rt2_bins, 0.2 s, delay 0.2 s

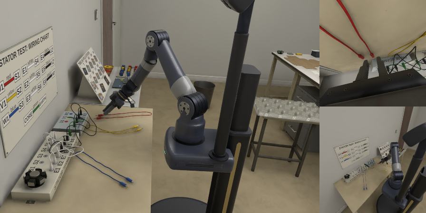R 511 -275 46, 68 20 -71, -28 96 0, 25. Base. Camera 274 1225 794, -4 -91 -42, -100 2 7

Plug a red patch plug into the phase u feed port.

0 136 130 117 128 128 128 196 128 128 128
